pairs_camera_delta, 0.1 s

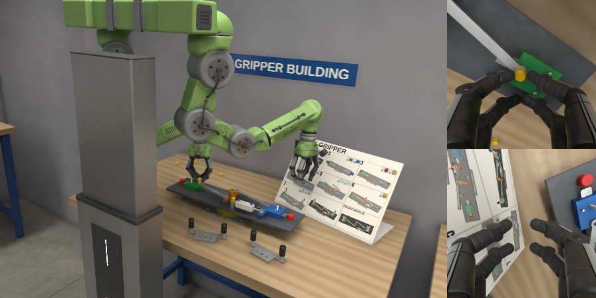R 302 107 1367, -5 95 32, -80 16 -57, 23, tips 19 -19 147, 18 19 147, -18 19 147, -18 -19 146. L -98 114 1480, -4 95 32, -100 -6 4, 14, tips 18 14 146, 18 -17 147, -18 -7 146, -18 8 146. Base. Camera 1534, 4 -95 -32

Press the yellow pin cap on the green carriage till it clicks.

R: position x=+0 y=+0 z=+0 rotation rx=+0.0 ry=+0.0 rz=-0.1 grip=+1 thumb thumb_x=+0 thumb_y=+0 thumb_z=+0 index index_x=+0 index_y=+0 index_z=+0 middle middle_x=+0 middle_y=+0 middle_z=+0 ring ring_x=+0 ring_y=+0 ring_z=+0 | L: position x=+0 y=+1 z=+0 rotation rx=-0.1 ry=+0.0 rz=+0.1 grip=+9 thumb thumb_x=+0 thumb_y=+6 thumb_z=+0 index index_x=+0 index_y=-6 index_z=+0 middle middle_x=+0 middle_y=-7 middle_z=+0 ring ring_x=+0 ring_y=+7 ring_z=+0 | base forward=+0 left=+0 turn_left=+0.0
